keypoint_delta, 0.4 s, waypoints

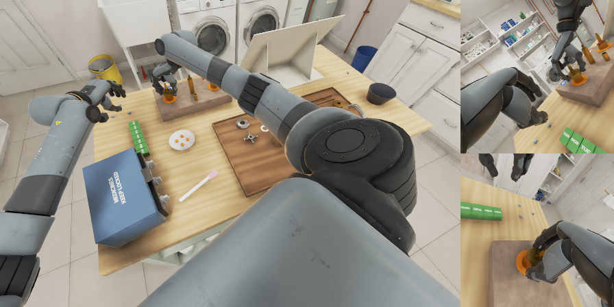R -259 500 638, -1 100 -3, -96 0 27, 40, tips 17 18 124, 26 75 125, 6 75 125, -13 40 66. L -389 441 510, 4 88 46, -8 47 -88, 32, tips 17 -23 124, 26 -71 125, 6 -71 124, -15 -71 121. Base. Head -40 57. Camera 589, 0 83 55, 100 0 0

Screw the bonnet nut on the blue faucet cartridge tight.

R500498500479501510517500489t502529492i499486497m500487496r500500499 L500500500499502496500498504t500500500i500500500m500501500r500500500 B500500500
